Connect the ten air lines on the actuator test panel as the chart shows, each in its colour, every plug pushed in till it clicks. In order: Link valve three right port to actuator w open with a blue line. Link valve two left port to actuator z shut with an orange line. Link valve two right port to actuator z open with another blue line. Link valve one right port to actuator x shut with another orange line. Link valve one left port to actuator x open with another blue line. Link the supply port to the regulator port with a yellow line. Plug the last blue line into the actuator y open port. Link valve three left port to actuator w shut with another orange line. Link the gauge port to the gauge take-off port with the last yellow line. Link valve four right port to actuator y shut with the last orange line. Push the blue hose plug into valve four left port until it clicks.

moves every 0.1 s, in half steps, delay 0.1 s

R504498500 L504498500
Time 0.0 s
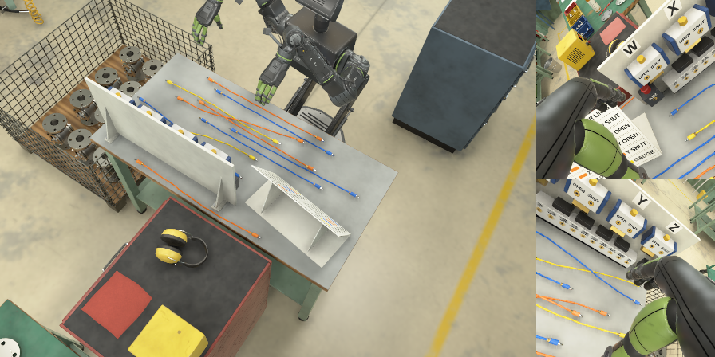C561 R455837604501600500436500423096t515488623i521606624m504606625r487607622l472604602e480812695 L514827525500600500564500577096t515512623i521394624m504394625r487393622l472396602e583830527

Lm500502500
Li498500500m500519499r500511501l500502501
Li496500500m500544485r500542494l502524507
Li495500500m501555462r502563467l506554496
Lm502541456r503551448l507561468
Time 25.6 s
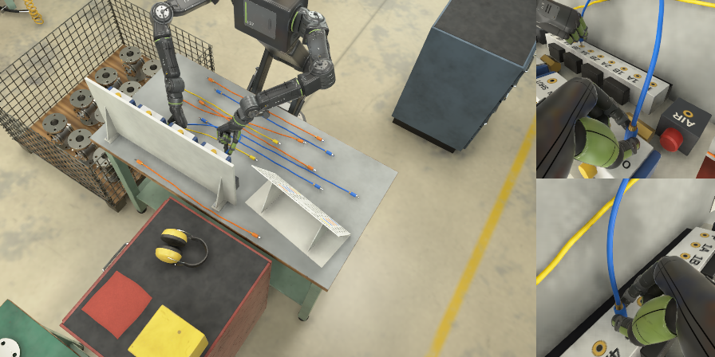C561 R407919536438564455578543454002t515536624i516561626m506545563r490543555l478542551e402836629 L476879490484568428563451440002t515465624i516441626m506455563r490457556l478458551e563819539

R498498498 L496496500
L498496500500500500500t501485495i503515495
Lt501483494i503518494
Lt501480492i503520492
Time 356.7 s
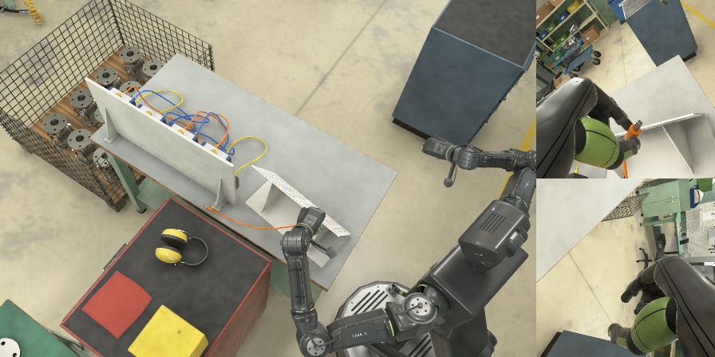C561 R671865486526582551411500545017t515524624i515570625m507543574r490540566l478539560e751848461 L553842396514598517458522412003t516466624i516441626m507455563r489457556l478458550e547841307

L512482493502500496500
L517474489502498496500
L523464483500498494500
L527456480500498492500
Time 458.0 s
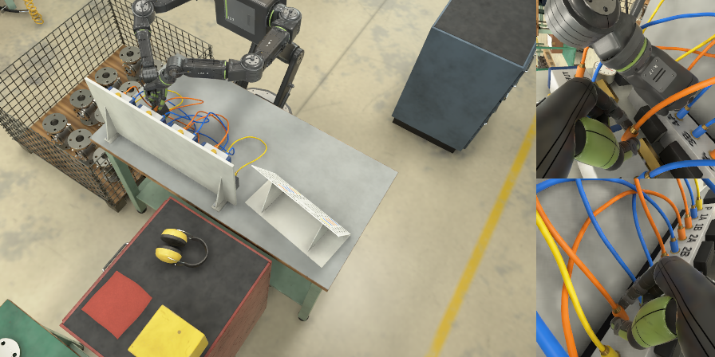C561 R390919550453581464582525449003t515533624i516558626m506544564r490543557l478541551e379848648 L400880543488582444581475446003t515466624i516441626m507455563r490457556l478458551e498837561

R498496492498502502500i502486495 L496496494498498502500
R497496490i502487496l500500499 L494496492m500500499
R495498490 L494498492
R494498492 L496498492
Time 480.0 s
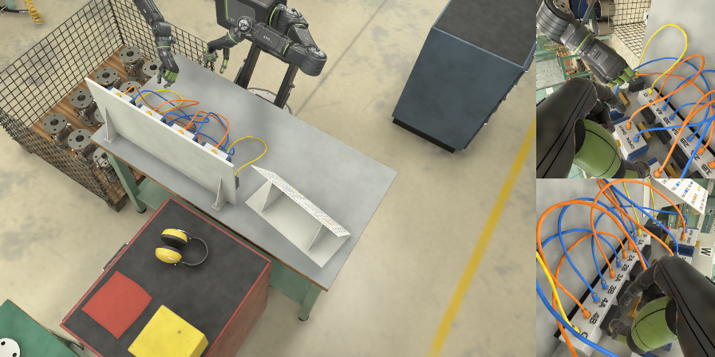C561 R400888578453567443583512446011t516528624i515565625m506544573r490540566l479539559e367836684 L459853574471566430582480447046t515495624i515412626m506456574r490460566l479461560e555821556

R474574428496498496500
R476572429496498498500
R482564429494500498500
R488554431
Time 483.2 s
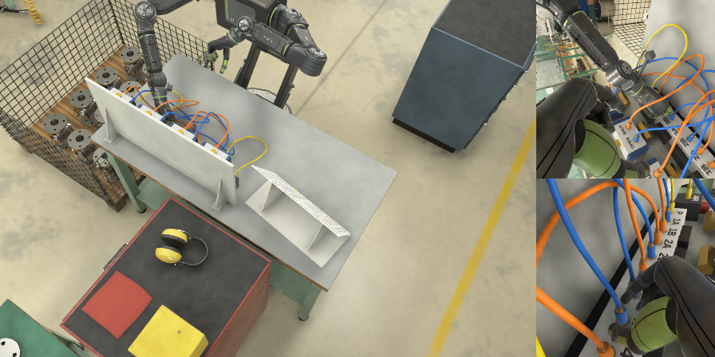C561 R396920540455567442584510446015t515525624i515568625m507544574r490540566l479539560e381851646 L459853574471566430582480447046t515495624i515412626m506456574r490460566l479461560e555821556

Rt500505500i500495500
hold
Rt500505500i500495500
Rt500504500i501495500
Rt500504500i501495500
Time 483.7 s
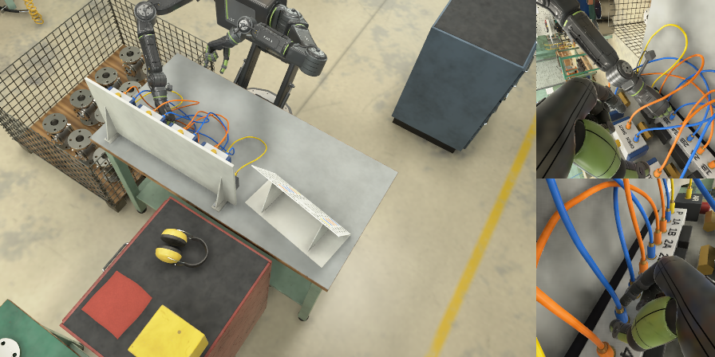C561 R396920540455567442584510446008t515530624i515563625m507544574r490540566l479539560e381851646 L459853574471566430582480447046t515495624i515412626m506456574r490460566l479461560e556821556

Rt500504500i501495500
Rt500505500i500499500
Rt500503499i500496499l500500499
Rt500508497i501491497m500500498r500500498l500500498
Rt501512496i502486495m500500497r500500497l501500497
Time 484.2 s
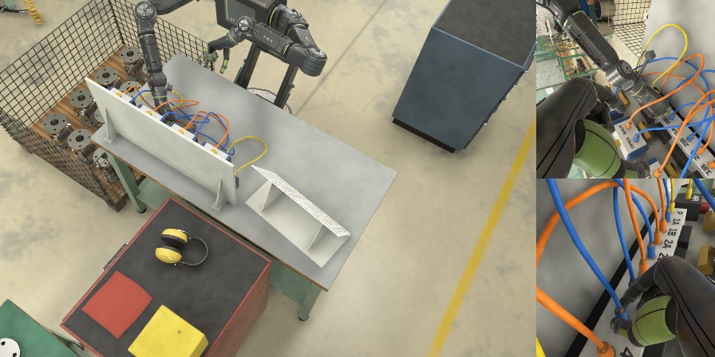C561 R396919540454567442583510446003t515533625i516560626m507544574r490540566l478539559e381851646 L459853574471566430582480447046t515495624i515412626m506456574r490460566l479461560e556821556

Rt501512496m500500497r500500497
Rt501513496i502486495m500500497r500500497l501501497
Ri502487496m500500497r500500497
Rm500500497r500500497l500500498
Rm500500497r500500497l500500498
Rt502516495i503484494m500500497l500500498
Rt503525490i505476489m500500497r500501498l500501498
Rt503529487i505472486m500500497r500501498l500501498
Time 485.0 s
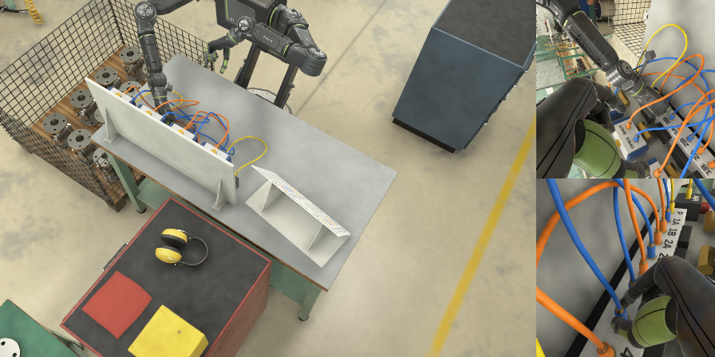C561 R396920540455567442584509446002t515534624i516558626m507544567r490540559l479540554e381851646 L459853574471566430582480447046t515495624i515412626m506456574r490460566l479461560e556821556

R498498498t503529487i506471486m500500497
R494498494m500501498r500501498
R493496490500500502500m500501498l500501499
R489496485r499501499
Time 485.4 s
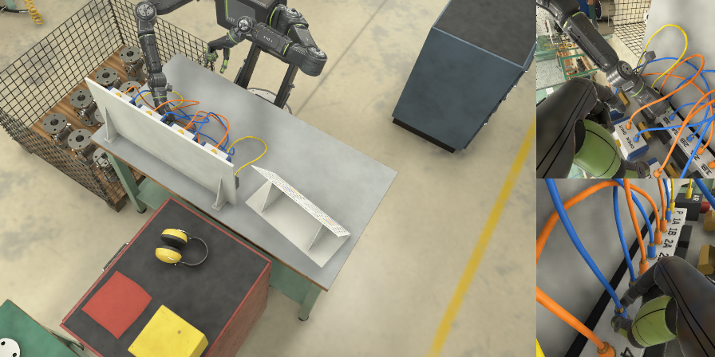C561 R396920539455568442584509446001t516535624i516558625m507545564r490541557l478541552e381850645 L459853574471565430582480447046t515495624i515412626m506456574r490460566l479461560e555821556

hold
Rr500502499
hold
hold
R494498496t501527489i505474488
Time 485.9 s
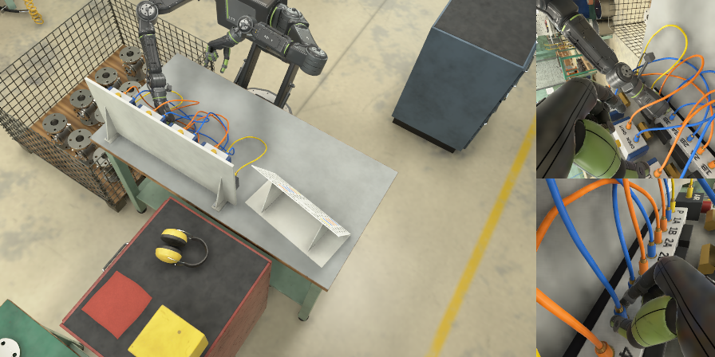C561 R396920539455568442584510446002t517534624i516558625m507545563r490543556l478542551e383848643 L459853575471565430582480447046t515495624i515412626m506456574r490460566l479461560e555821556

R496498502t501525490i505476489
R500498506t501523491i504477490
R502498508i504478490
R504498508t502522492i504478491
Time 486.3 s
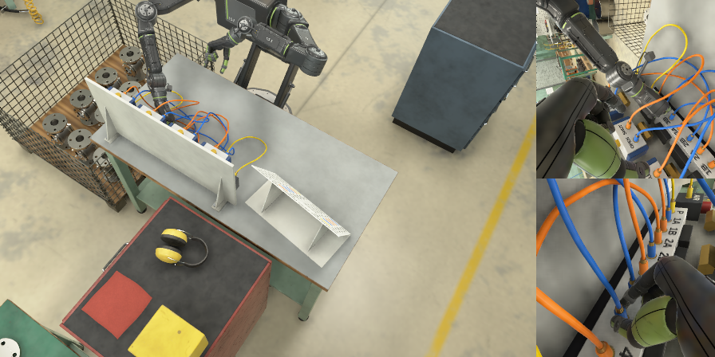C561 R396920539454567442584510446002t516534624i516558625m507545563r490543556l478542551e381849644 L459853574471566430582480447046t515495624i515412626m506456574r490460566l479461560e555821556

R504498506t502521492i503479491
hold
hold
R502496502
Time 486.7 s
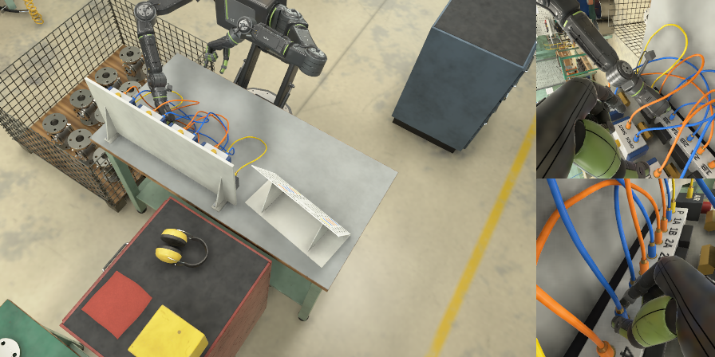C561 R396920539454567442583510446002t515534624i516558626m507545562r490543556l478542551e381850645 L459853574471566430582480447046t515495624i515412626m506456574r490460566l479461560e555821556

Rt503516495i503484494
R500496500t501505499i501495499
Rt500499500i500501500
Rt500497500i499503500
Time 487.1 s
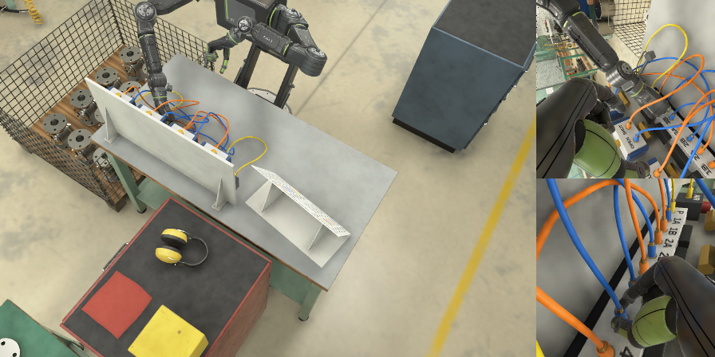C561 R396919539454567442583510446003t515534624i516558626m507545562r490543556l478542551e381850645 L459853574471566430582480447046t515495624i515412626m506456574r490460566l479461560e556821556

Rt500495499i499505499
R500496502t500491499i499510499m500499505r500498504l501498502
R502494506t499494500i499508500m500499504l500499503
R505486510i500504500m499499508r500498507l501498506
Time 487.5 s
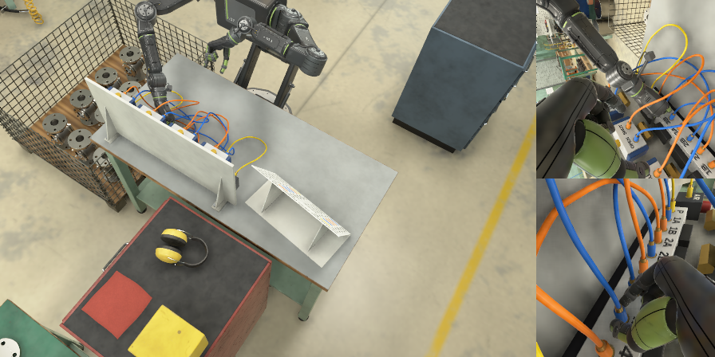C561 R396919539454567442583510446011t515528624i515564625m507545563r490543556l478542551e381850645 L459853574471566430582480447046t515495624i515412626m506456574r490460566l479461560e556821556

R507482516498500498500m499500506r500500504l500499503
R505478522496500496500m500501504r500500502l501498503
R502480528496500496500t501501500m500500502r500500502l500499503
R496482534496500496500m500500502
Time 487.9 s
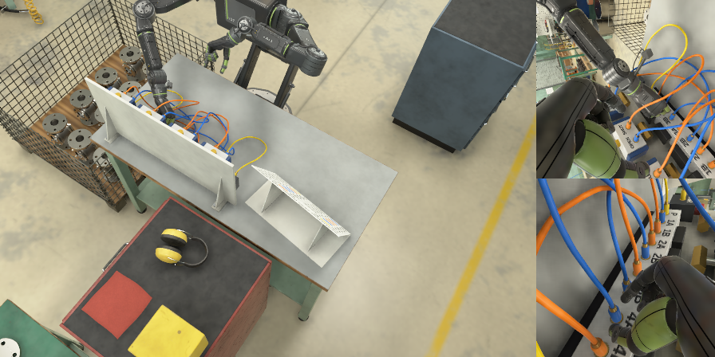C561 R397916542455567441584508446017t514525624i516569625m506544571r490541562l479539556e379850649 L459853574471566430582480447046t515495624i515412626m506456574r490460566l479461560e556821556

R492484542
R489476551m500500502r500500502
R489468559500500502500
R496454568502500504500
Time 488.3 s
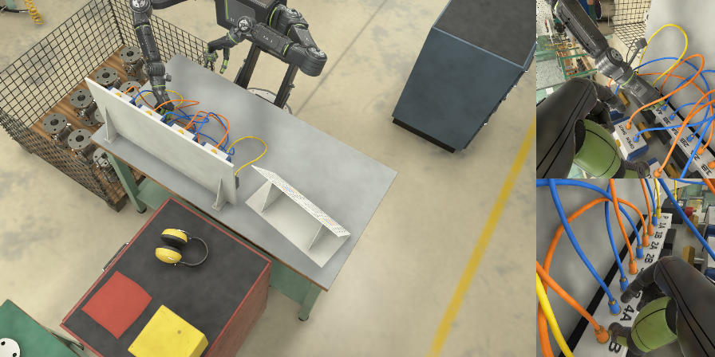C561 R395912550456567440584506446016t515526624i516569625m506544573r490541565l478539559e373849658 L459853574471566430582480447046t515495624i515412626m506456574r490460566l479461560e556821556

R508442575r500499501
R520432577504500504500
R524426575
R526424572504502504500
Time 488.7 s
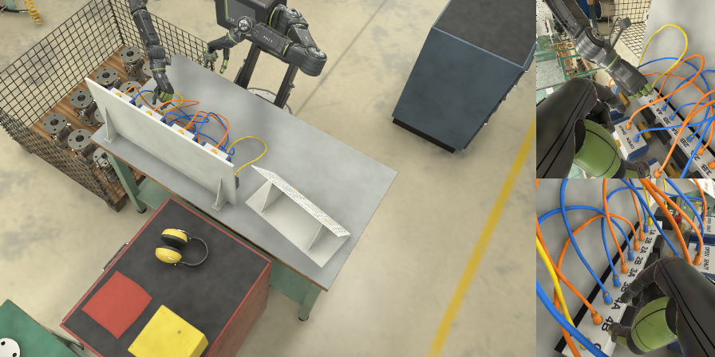C561 R396901566454566441584509446016t515526624i516569625m506544574r490540566l478539559e368844673 L459853574471566430582480447046t515495624i515412626m506456574r490460566l479461560e556821556

R528424572504502504500t500493500i500507500
R526422572504500504500t500481500i500518500
R524420571504500504500t500481500i500518500e501454556
R520422571504500502500
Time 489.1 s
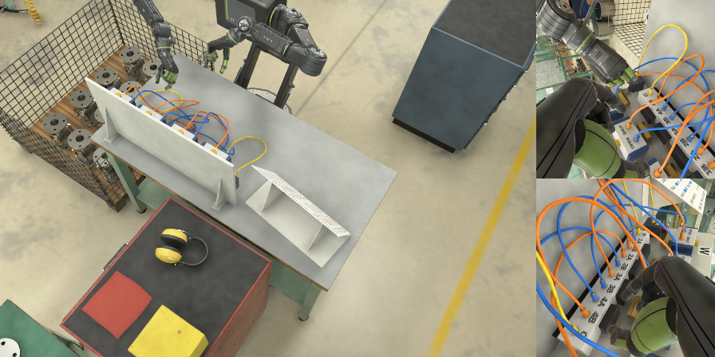C561 R401884581452566442583512446026t515519624i515576625m506544574r490540566l478539559e366837686 L459853574471566430582480447046t515495624i515412626m506456574r490460566l479461560e556821556

R516420573504500502500
R508420573506500504500
R500422574506500504500
R494426574504500504500
